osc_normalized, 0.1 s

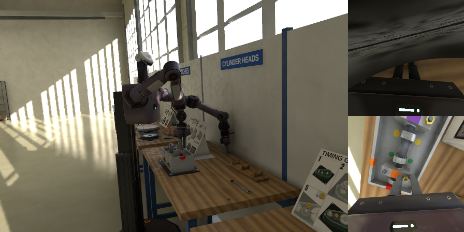R 325 -64 151, 0 0 -100, 58 81 0, 20. L 598 285 15, 12 2 -99, 20 -98 0, 12. Base. Camera 697 -1633 579, -26 96 -13, 97 25 -6

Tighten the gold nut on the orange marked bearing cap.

[0.002, 0.001, 0.003, -0.001, 0.004, 0.080, 1.00, 0.000, 0.000, 0.000, 0.000, 0.000, 0.000, 1.00, 0.000, 0.000, 0.000]
